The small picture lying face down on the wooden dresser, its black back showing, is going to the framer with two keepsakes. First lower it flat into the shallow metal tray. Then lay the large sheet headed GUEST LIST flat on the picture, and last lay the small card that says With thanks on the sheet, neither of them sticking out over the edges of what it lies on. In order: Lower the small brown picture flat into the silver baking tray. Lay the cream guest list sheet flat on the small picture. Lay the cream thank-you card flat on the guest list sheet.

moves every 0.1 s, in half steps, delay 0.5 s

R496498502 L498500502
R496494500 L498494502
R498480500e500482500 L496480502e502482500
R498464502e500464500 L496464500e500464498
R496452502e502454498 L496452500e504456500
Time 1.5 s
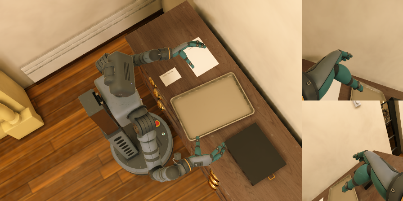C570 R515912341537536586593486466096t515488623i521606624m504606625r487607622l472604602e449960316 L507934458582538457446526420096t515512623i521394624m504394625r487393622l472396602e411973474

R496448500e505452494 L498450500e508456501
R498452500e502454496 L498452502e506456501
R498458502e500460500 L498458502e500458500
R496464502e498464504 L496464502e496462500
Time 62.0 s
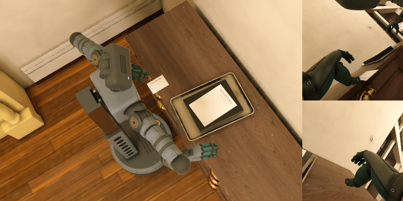C570 R516957342578562511561421509062t514509624i521585625m504586626r488586621l473587610e482889313 L429978450587546482455589508051t515483625i523417626m506418625r490460567l479461559e350926488

L506518499t500496499i500502499m500502499r500500499
Lt500499500i500503500m500501500
Lt500499500
hold
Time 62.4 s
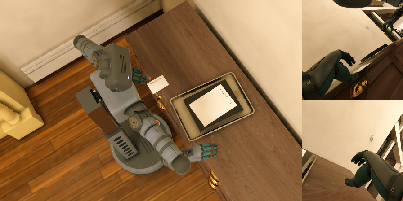C570 R516957342578562511561421509062t514509624i521585625m504586626r488586621l473587610e483889313 L431988449586548482453588509030t515476625i523430626m506432625r490460567l479461559e354933487

hold
L510500497
L525500492
L531498491
L531498491
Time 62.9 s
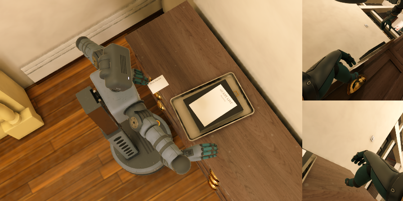C570 R516957342578562511561421509062t514509624i521585625m504586626r488586621l473587610e482889313 L431990448585549483452587510025t515473624i523433626m506433625r490460566l479461559e355934487

L525500494
L516500497
L508500499
hold
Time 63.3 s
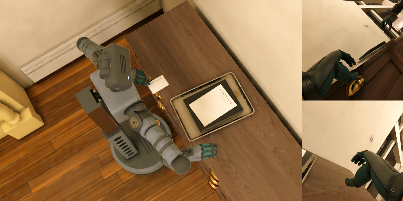C570 R516957342578562511561421509062t514509624i521585625m504586626r488586621l473587610e482889313 L436990447585549483452587510025t515473624i523433626m506433625r490460566l479461559e357936486

hold
Lt500497500i500504500m500503500
Lt500495500i500506500m500505500
Li500507500m500505500
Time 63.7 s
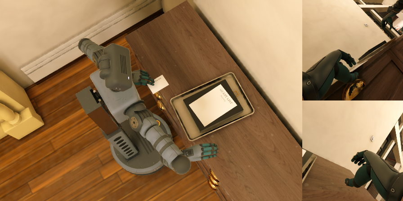C570 R516957342578562511561421509062t514509624i521585625m504586626r488586621l473587610e482889313 L440990446585549483452587510025t515473624i523433626m506433625r490460566l479461559e358938486

Lt500495500i500507500m500506500
Lt500496500i500507500m500505500
Lt500496500i500507500m500506500
Lt500495500i500507499m500506500
Lt499497500i500503499m500506500
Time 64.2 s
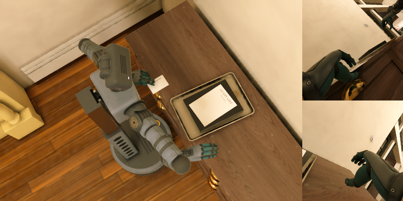C570 R516957342578562511561421509062t514509624i521585625m504586626r488586621l473587610e482889313 L440990446585549483452587510018t515470624i523437626m506436626r490460566l479461559e358938486

Lt499500500m500506500
Lt500494498i499506498m500502498
Lt501487496i498508498m499504497r500500497l500500498
Lt502482494i498509497m499506496l501500497
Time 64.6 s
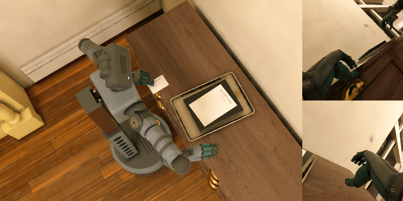C570 R516957342578562511561421509062t514509624i521585625m504586626r488586621l473587610e482889313 L440990446585549483452587510007t516465625i524445626m506443626r490460566l479461559e358938486

Lt502486495m499507496r500500497
Li497510496m500508496r500500497l501499497
Lt501490496
Lt501490497r500500497l500500498
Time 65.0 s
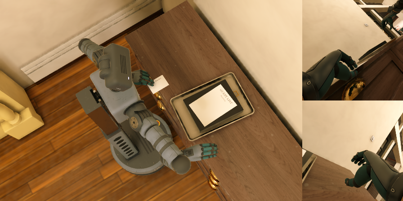C570 R516957342578562511561421509062t514509624i521585625m504586626r488586621l473587610e482889313 L440990446586549483452587510004t515465625i524446626m506445626r490460566l479461559e358938486

Lr500499497l500500498
L498502500
L500492500r500499497l500499498
L500478500500500500500
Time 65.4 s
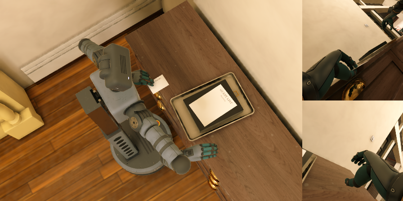C570 R516957342578562511561421509062t514509624i521585625m504586626r488586621l473587610e482889313 L440990446586548483453588509000t515461623i524446626m507445625r490460561l479460555e358938486

L506458501500500496500
L512440499499500494500i499508497r500499499l500499499
L521426494497500490500t502489496m499506497l500499499
L533422491497500486500
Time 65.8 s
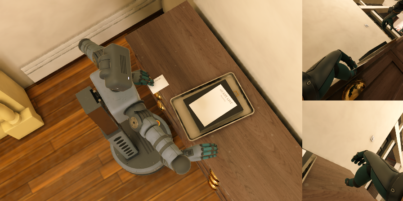C570 R516957342578562511561421509062t514509624i521585625m504586626r488586621l473587610e482889313 L441989446586548482453588510000t515461623i523447626m507445625r490459558l478460553e358937486

L548434482497498488500m499506497r500498499
L563450472499498492500
L576470461499498494500
L583484453500498498500
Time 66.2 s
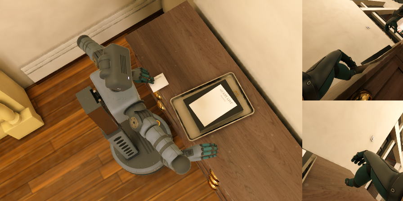C570 R516957342578562511561421509062t514509624i521585625m504586626r488586621l473587610e482889313 L444976445588544482457590509000t515460623i524449625m506447625r490459557l478458551e357933489

L587492450500496500500e535574441
L587492450500496500500e542572432
L587494452500496502500e551566428
L587494452e557558425
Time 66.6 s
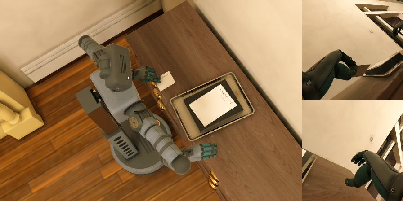C570 R516957342578562511561421509062t514509624i521585625m504586626r488586621l473587610e482889313 L457965439591538483463593507000t515459623i524449625m506447625r490457556l478458551e360938487

L587494452500496502500e563550421
L587492452e568540418
L587492450500496502500
L587494450
